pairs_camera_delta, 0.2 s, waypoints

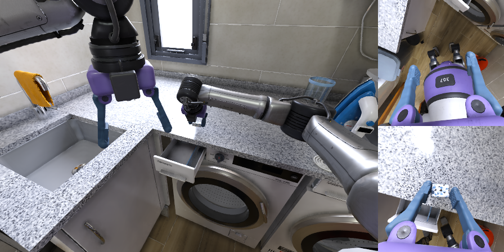R 34 -19 668, 15 41 90, 95 19 -24, 40. L -98 11 297, 0 81 58, 92 -22 31, 100. Camera 1321, 0 -81 -58

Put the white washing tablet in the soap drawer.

R: position x=-44 y=+17 z=-21 rotation rx=-2.3 ry=+1.4 rz=+1.6 grip=-10
